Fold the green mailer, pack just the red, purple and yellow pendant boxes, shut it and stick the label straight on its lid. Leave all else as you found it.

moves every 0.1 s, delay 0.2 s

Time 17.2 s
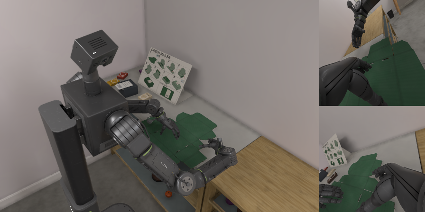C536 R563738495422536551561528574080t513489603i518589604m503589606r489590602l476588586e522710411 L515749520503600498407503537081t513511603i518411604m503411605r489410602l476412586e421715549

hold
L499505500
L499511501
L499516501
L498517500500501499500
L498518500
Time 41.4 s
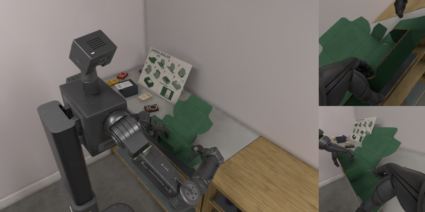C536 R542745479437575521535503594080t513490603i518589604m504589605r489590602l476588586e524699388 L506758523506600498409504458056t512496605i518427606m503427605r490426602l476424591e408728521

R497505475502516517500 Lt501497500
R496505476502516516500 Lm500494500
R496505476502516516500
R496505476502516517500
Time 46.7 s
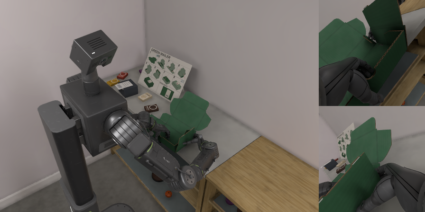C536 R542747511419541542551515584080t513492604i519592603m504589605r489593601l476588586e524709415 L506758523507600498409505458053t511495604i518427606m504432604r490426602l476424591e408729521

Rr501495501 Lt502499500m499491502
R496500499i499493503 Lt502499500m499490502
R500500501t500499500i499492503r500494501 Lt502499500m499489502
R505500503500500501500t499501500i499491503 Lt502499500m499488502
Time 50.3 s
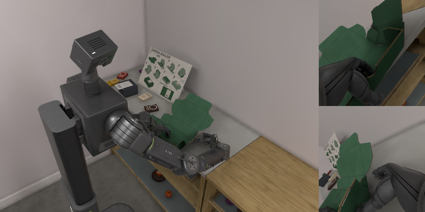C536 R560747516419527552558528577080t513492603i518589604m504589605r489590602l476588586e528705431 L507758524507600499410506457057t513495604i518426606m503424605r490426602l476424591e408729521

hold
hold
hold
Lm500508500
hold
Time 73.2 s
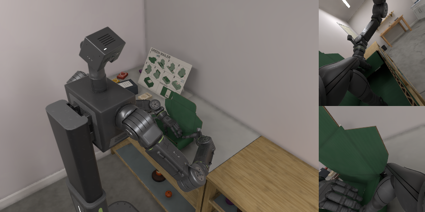C536 R543745520423538551561525575078t508495603i517582606m503589605r489590602l477587586e534707414 L520753526529591470437541566081t513510603i518412604m504408605r489410602l477414587e422716548

R508510498508492488500t503497500i500496501 Lm500504501
R503512502510493490500t502497500i500497501 Lt500502499m500504501
R498511506508495494500i500506499 Lm500504501
R495508507i500510498 Lm500504501
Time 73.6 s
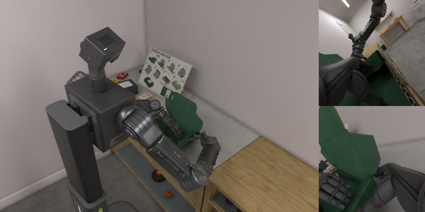C536 R548746516426549545558512581080t512491603i517580606m503589605r489590602l477587586e535706413 L520753526528591471437541566081t513510603i518411604m503409605r489410602l477413587e422716548

R494506507
R494504506e501500504 Lt500501500m500504501
Ri500502499 Lt501500500
Lt501499500
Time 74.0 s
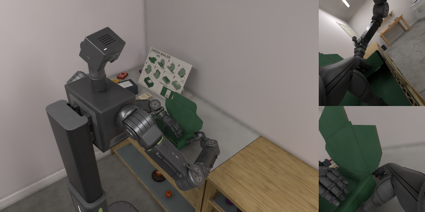C536 R548749518426550546554504584080t513489603i517587605m503589605r489590602l477587586e532710416 L520753526528591471437541566081t513510603i518411604m503410605r489410602l477413586e422716548

Lt501498500
hold
Rt500501500 Lt501497501
Lm499503500
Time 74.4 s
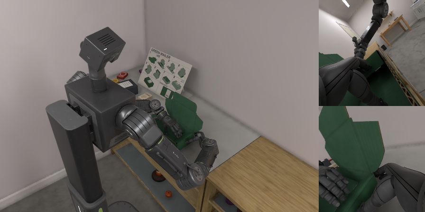C536 R547750519426550546554504584080t513489603i517586605m503589605r489590602l477587586e532709417 L520753526528591471437541566081t513509603i518411604m503411605r489410602l477413586e422716548

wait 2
Lm500501500
hold
Lm500500501
Lt500498500
Rt500502500 Lm500500501
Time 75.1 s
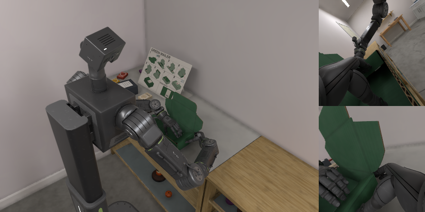C536 R547750519426550546554504584080t512489603i517586605m503589605r489590602l477587586e532709417 L520753527528591471437540566081t513509603i518411604m503412605r489410602l477413586e422716549

Lt500498500m500499500
Rt501502500 L500503498
Rt501502500 Lt500498501m501499500
Rt501503501
Rt501504501 Lt500497501
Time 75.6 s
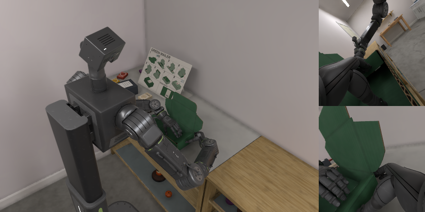C536 R547750519426550546554504584080t512490602i517586605m503589605r489590602l477587586e532709417 L520753527528591471436540566081t513509603i518411604m503412606r489410602l477413586e422716549

Lt500498500m501498499
hold
hold
Lm500498500
L500503498500500501500m500498500
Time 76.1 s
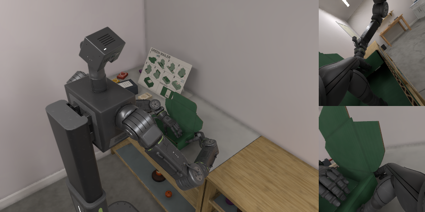C536 R547750519426550546554504584080t513491603i517586605m503589605r489590602l477587586e532709417 L520753527528592471436540566081t513509603i518411604m504411605r489410602l477413586e422716549

Rt502502500 L499504496503500504500
L499504494507500507500m500498500
Rt502502501 L499505493511501510500
L500505493513501512500
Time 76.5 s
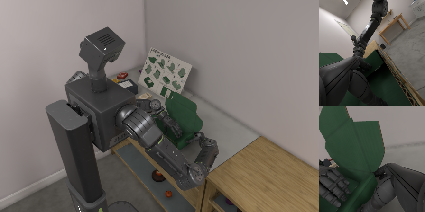C536 R547750519426550546554504584080t513491603i517586605m503589605r489590602l477587586e532709417 L520754526525593474435537567081t512508603i518411604m503410605r489410602l477413586e422716549

L502504493514500513500
L504503493514500513500t501501501
Rt501502500 L505502493513500512500t500503501m500500501
L505502494510500509500t500503500m500500501
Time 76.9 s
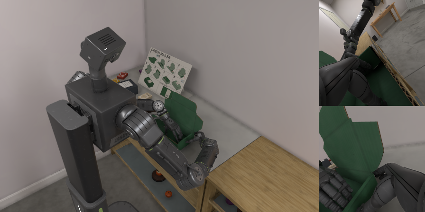C536 R547750519426550546554504584080t513491603i517587605m503589605r489590602l477587586e532709417 L520756524511599488432516571081t513507603i518411604m503409605r489410602l477413586e427713551

R497499500 L505502493
R495499501 L505502493501500501500m500499500
R494500502 L506500492498500498500m500499499
R494501503 L506500491497500497500
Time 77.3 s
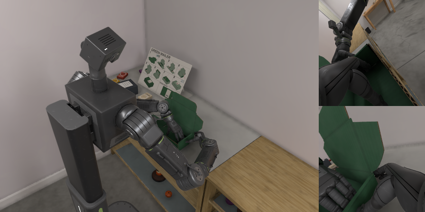C536 R547750519426550546554504584080t512492603i517587605m503589605r489590602l477587586e532709417 L522757522501600499431502572081t513510603i518412604m503412606r489410602l477413586e433711550

R494502504t504501500 L507500490497500497500m500494498r500498499
R493503505t505502501 L508500490497500497500i500494498m500490498r500496499
R492503505t507503501 L507499491i500492497m500487497r500494498
L506498492i500491497m499485497
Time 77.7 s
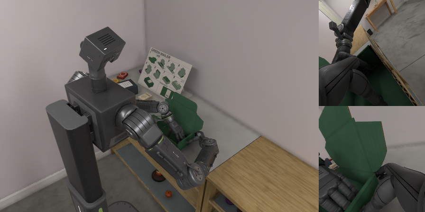C536 R546750520426550545553504584080t509490602i517587605m503589605r489590602l477587586e532709417 L524757520504600496431506572080t513510603i518416606m504419607r490414603l477413586e434712549

R492502504t508505501 L504497494499500499500i500492497m499483496r499494498
Rt508505501 L503498495500500500500i500496499m498483496r499496499
Rt509505501 L503499496502501501500m498482495
R494502503t510505502 L503500496503501502500m498481495
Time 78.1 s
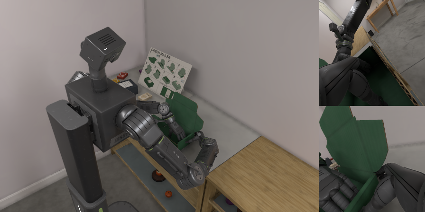C536 R546750520425550544553504585080t509488601i517587605m503589605r489590602l477587586e533709417 L525757519506600494431508571081t513510603i518412605m505417607r490411602l477413586e435712548

Rt511505502 Li500496499m497480494r499496498
Rt512505502 L503500495502500502500m497480493
Rt513506502 Lm497480493
Rt514506502 Lm496480493
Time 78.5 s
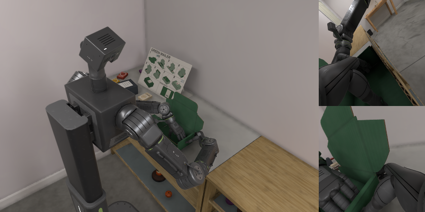C536 R546750520425550543552504585080t509488601i517588605m503589605r489590602l477587586e533709418 L525757519504600496431506572081t513510603i518410604m504415607r490409602l477413586e436712548

Lm496479492
Rt515506502 L503500496m496478492r500499500
Rt516507502
Li500498499m496478491
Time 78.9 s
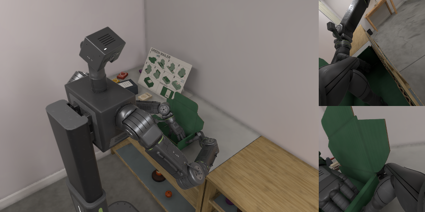C536 R546750520425550543552504585080t509487602i517588605m503589605r489590602l477587586e533709418 L525757519504600496431505572081t513510603i518410604m504414606r489408601l477413586e436712548

Rt517507502 Lm496477491
Li500499500m495477491r500501500
Li501500500m495476491r500502501
R493501503t516507501 L502499497i500501500m495476490
R495501501 L500499500i500501500m495475490
R497500499t515506501 L497498503
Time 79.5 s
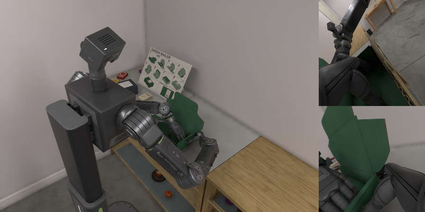C536 R546750520425550543552504585080t510487602i517588605m503589605r489590602l477587586e533709418 L525757519504600496431505572081t513510603i518410604m504413606r489409602l477413586e436712548

R499500497t515504501 L495497506
R502499493t513503500 L492497510500497501500m496480491
R508499485501503499500t509503500 L488496518501490501500m496486493
R511496474502502498500t504502500 L484495526502484502500m497493496
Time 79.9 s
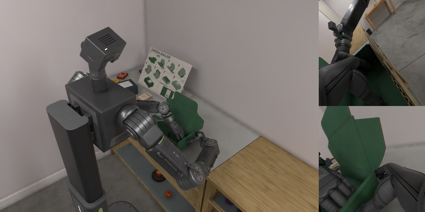C536 R547750519426550544553504585080t517490603i517588605m503589605r489590602l477587586e532709417 L523757521503600497431504572081t513510603i518411604m502401602r489410602l477413586e434712549

R508491463503499498500t496500501 L481495531502480503500m502508504
R498485457502495499500t492498501 L482496529502480502500m504517507
R485476459501491499500t492497500 L486497522501483501500m504517507
R475468467500489500500 L489499515500485500500m502512504
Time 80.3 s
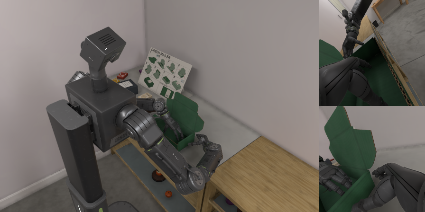C536 R550748509427550546553501585080t521492603i517588605m503589605r489590602l477587586e532708410 L518755530501600499418501557081t513510603i518411604m500395600r489410602l477413586e427712552

R467463477500487501500t496499500 L490500511499486499500
R460466489499486502500 L491504508499488499500
R453475503498484503500e508490499 L493508506500492499500
R448486514497483504500e508501513 L496512503
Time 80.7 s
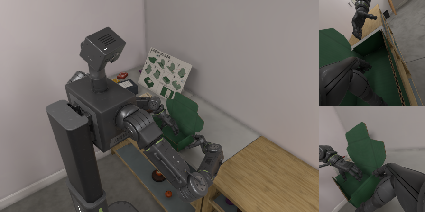C536 R542737497421550536542500591080t514489603i517588605m503589605r489590602l477587586e532701398 L515755535501600499409501541081t513510603i518411604m503410605r489410602l477413586e420713553

R448496521496482504500e507510525 L499512501
R453504523494483504500 L499509500
R464514523491484503500 L499507500
R476520520491487502500
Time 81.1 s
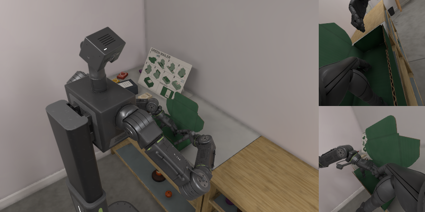C536 R524733501414548517522506597080t513490603i517588605m503589605r489590602l477587586e534699400 L514758537503600499407503536081t513511603i518411604m504411605r489410602l477413586e418714552

R487520513494491501500
R494517507497496500500 Lm500499501
R497513502
R498511501 Lm499498502
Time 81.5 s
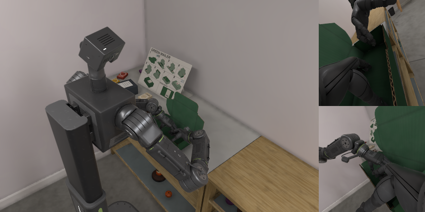C536 R515739507411546500507515599080t513490603i517588605m503589605r489590602l477587586e535705412 L514758537503600499407503536081t513512603i518411604m504411604r489410602l477413586e418715552

R498510501
R498511501 Lt499498500
R498512500
R499513500 Lt499498501
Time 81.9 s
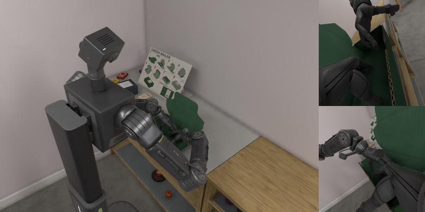C536 R515743508412548499507515599080t513490603i517588605m503589605r489590602l477587586e534707414 L514758537504600499407504536081t513511603i518411604m503411605r489410602l477413586e418715552

Lt500497501
Lt500497501
R500509498
hold
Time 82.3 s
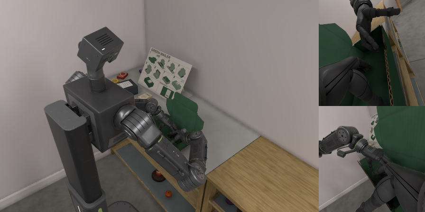C536 R514744508415552500508514599080t513490603i517588605m503589605r489590602l476587586e534707415 L513758536504600499407504536081t512510603i518411604m503410606r489410602l477413586e418714552

Lt501497500
hold
Lt501496501
Lt501495501
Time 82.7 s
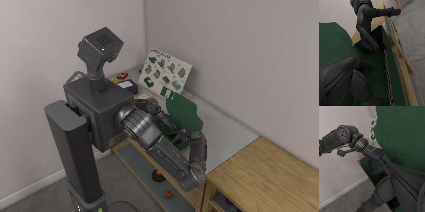C536 R514744508415553499508514599080t513490603i517588605m503589605r489590602l476587586e534707414 L513758537503600499407504536081t512510603i518411604m503410606r489410602l477413586e418715552

Lm500501500
hold
Lt501496501
hold
Lt501497500
Lm501502501
hold
L501507499t501496501
hold
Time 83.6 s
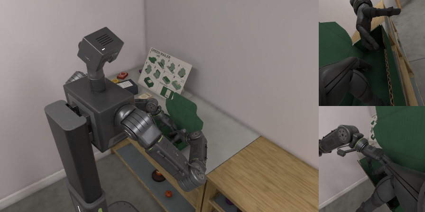C536 R514744508415553499508514599080t513490603i517588605m503589605r489590602l476587586e534707414 L513758537503600499407503536081t513510602i518411604m503409605r489410602l477413586e418714552

Lm500503501
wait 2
Lm501503501
hold
R500507499 L500506500
R502496498 L499500501500499501500
R504483498 L498493503499498502500m501504502
R507476501500499503500 L493485508498493503500
R508473505502497496500 L486479514496488503500t500501501m500502501
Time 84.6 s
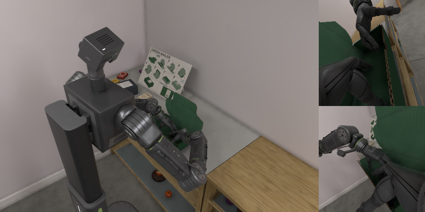C536 R515743508414552499508515599080t513490603i517588605m503589605r489590602l476587586e535706414 L513758537502600500406502535081t513508603i518411604m504409605r489410602l477413586e418715552

R508481508503496488500 L477481521495484503500t499504500m499498499
R508490511504495483500 L473487527493482504500
R509497514505495480500 L472492531492481504500
R511500515505495479500 L473494532491481504500
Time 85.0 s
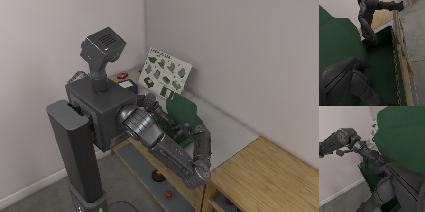C536 R518736510418558497505512599080t513490603i517588605m503589605r489590602l477587586e538703415 L508752542499600495402500521081t513509604i518411604m504412606r489410602l477413586e413714554

R511501514505496479500 L473495531492481504500
R510501513506495478500 L472495531492481504500
R509501513506494479500 L472495530493480504500
R507502512506493480500 L472496530495480503500
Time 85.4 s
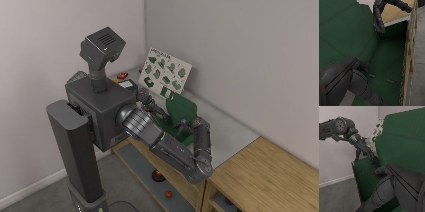C536 R523736515436577497502506600080t513490603i517588605m503589605r489590602l477587586e540702419 L498749553496599483400496497081t513511603i518411604m503411605r489410602l477413586e404712557

R503505510505490482500 L474496530496480502500
R500509507505486484500 L476497530497480502500
R497511505504484485500 L488499530498480502500
R496512504504483486500 L502502529500482502500
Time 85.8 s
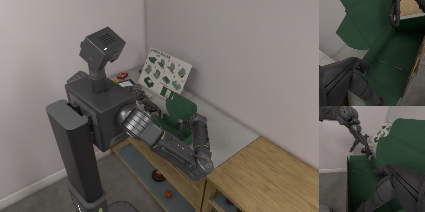C536 R526738519457590497491499600080t513490603i517588605m503589605r489590602l477587586e542701423 L489748564498597476404492473081t513511603i518411604m503411605r489410602l477413586e394709558

R496512504504483487500 L515504523502486502500
R496512504504482487500 L521504517503491501500
R496512504504482487500 L516503509502495501500
R496512503504482486500
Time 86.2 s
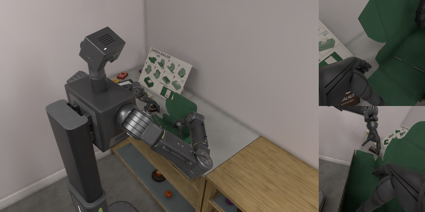C536 R525743521474596494470497595080t513490603i517588605m503589605r489590602l477587586e542701427 L490749574501597475412489454081t513511603i518411604m503411605r489410602l477413586e395709558

R496510503504485488500 L501499500
R496509502503487490500
R498513500504490492500
R501518498505492494500
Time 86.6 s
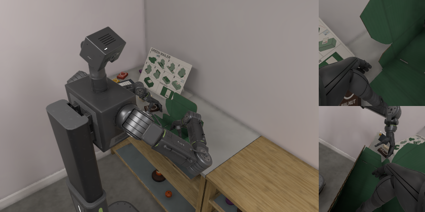C536 R525747522490599495451499587080t513490603i517588605m503589605r489590602l477587586e542702431 L493749576501597476413489451081t513511603i518411604m503411605r489410602l477413586e399710558

R502521497505494496500
R502522497504495497500
R501519498
R500516499501499498500
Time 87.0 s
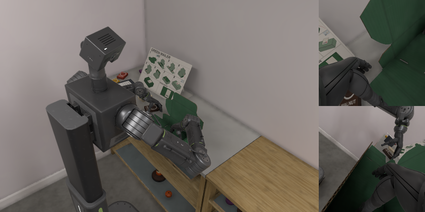C536 R526753522497600500442499582080t513490603i517588605m503589605r489590602l477587586e540703431 L493749576501597477413489451081t513511603i518411604m503411605r489410602l477413586e399710558

R499512499
R499509499
R500508499m500501501
R500507499499500500500
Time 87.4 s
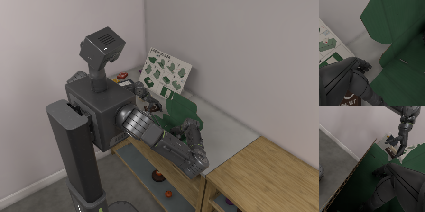C536 R526758522499600502441498581080t513489603i517588605m503589604r489590602l477587586e539705431 L493749576501597477413489451081t513511603i518411604m503411605r489410602l477413586e399710558

R500507499
Rm500501502
hold
L500500500
hold
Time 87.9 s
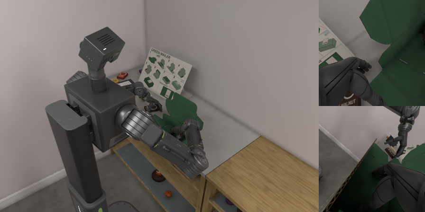C536 R526758522499600503441497581080t513489603i517588605m504589605r489590602l477587586e539705431 L493749576501597477413489451081t513511603i518411604m503411605r489410602l477413586e400710558

Rm499502502 L500503500
Rt500502501 L499509499
L498515498500499500500
Rm499503501 L498517498
L499516498
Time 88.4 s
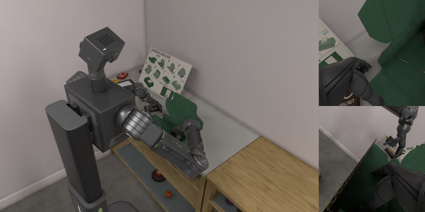C536 R526758522499600504441496581080t513489603i517588605m504589606r489590602l477587586e539705431 L493751575501597477413489451081t513511603i518411604m503411605r489410602l477413586e400710558

Rm499503500 L499513499
R499506499498500500500 L498509498
R499502499499500501500 L493504495
R498499498500499501500 L489502491
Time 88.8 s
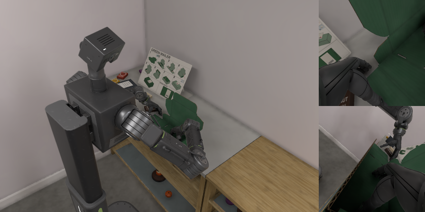C536 R526758522499600504441496581080t513489603i517588605m504589606r489590602l477587586e539705431 L493756575501597477414489450081t513511603i518411604m503411605r489410602l477413586e399712556

R496499495 L487501489500499500500e485499498
R495499494500499501500m500500499 L488501490500498500500e488498499
R495500495500499501500m500498500 L492501492m500504501
R497502497500499500500 L497497497m500505501
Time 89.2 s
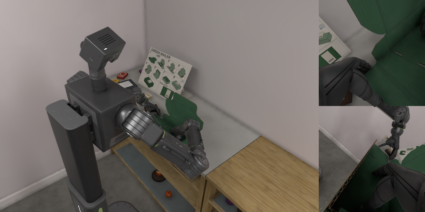C536 R525758522498600504440496580080t512489603i517588605m503592606r489590602l477587586e539705430 L490757572502597477414491450081t513511603i518411604m503407604r489410602l477413586e396712555

R498506499498500499500 L501490501m500505501
R499508500497500498500t502501501 L505483504497500500500m500504501
L507480505493499499500m500500501
Rt502501500m500499500 L508482505488498497500m500499500
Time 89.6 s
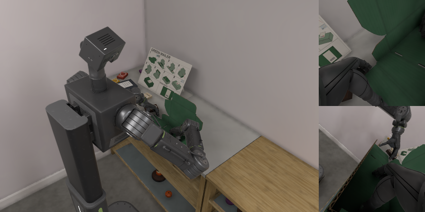C536 R524758521498600503439497580080t512489603i517588605m503590605r489590602l477587586e539705430 L489755572503597477415490449081t513510603i518411604m503412605r489410602l477413586e394712555

Rt503501500 L507487505484497495500
L506491504481497494500m500499499
L506493503479497494500
R500507498m500499502 L509494499479497493500
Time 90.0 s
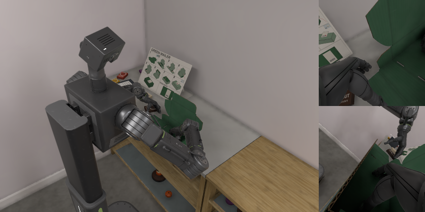C536 R524758521499600503439497579080t512489603i517588605m503590604r489590602l477587586e539705430 L492749573507593463415486449081t513511603i518411604m503411606r489410602l477413586e396710557

L514497493479496493500
L517500487480496493500
Rm500499502 L519502484483496495500
L515503486488497496500
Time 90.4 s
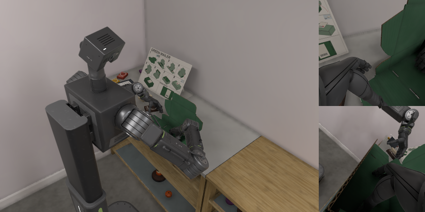C536 R524758521499600503439497579080t513490603i517588605m504590604r489590602l477587586e539705430 L496747571516579441416479450081t513511603i518411604m503410605r489410602l477413586e399711557

L509502491493498498500
Rt502499500m500499503
Rt502497499
Rt501496498m499498502
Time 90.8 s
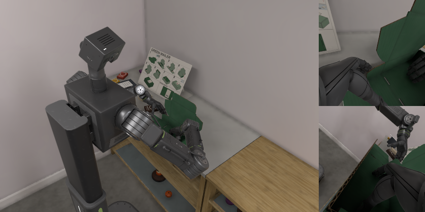C536 R525758521499600503439497579080t513490603i517588605m504590605r489590602l477587586e539705430 L501747566521569431417476450081t513511603i518411604m503410605r489410602l477413586e404713554

Rt501494498 L500500500
Rt501494497
Rt501495498
L500500499
Rt501499499
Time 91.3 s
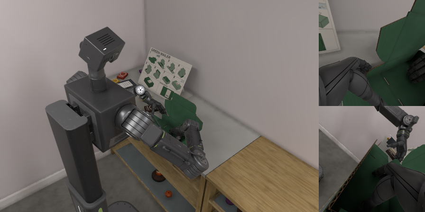C536 R524758521498600504439496579080t513488602i517588605m504589605r489590602l477587586e539705430 L501747566522569430417476450081t513511603i518411604m503410605r489410602l477413586e404714554

Rt501501500
hold
Rt500501500
hold
L500500499
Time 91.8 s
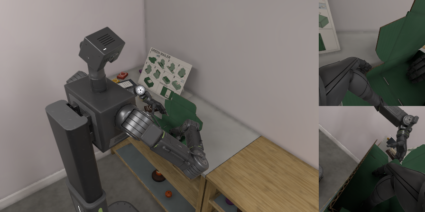C536 R525758521498600504439496579080t513486601i517588605m504590605r489590602l477587586e539705430 L501747566522569431417476450081t513511603i518411604m503410605r489410602l477413586e404714554

R499507499 L497500494
L493500487
Rt499500500 L489499481500501499500
L486500477
Rm499497502 L484500475
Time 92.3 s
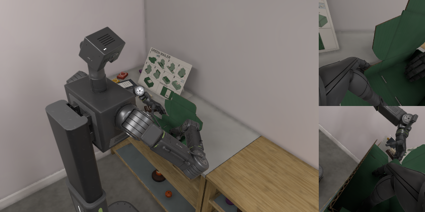C536 R525758521498600504439495579080t513486601i517588605m504590605r489590602l477587586e539705430 L499747563522569431417476450081t513511603i518411604m503410605r489410602l477413586e402714553

L483501473i501502501
L484502476
L486502480500501500500i500505502
L492503487503500495500i500506502
